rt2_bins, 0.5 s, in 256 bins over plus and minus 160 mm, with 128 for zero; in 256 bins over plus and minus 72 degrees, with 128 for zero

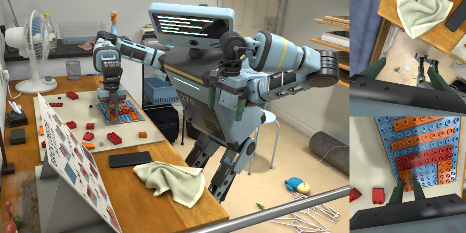R 461 -136 38, 0 0 -100, -97 25 0, 25. L 333 384 228, 0 0 -100, 0 -100 0, 110. Base. Camera 1057 1035 645, -57 -71 -42, -79 61 5

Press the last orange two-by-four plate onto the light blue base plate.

0 128 128 113 128 128 128 255 128 128 128 128 128 128 0 128 128 128
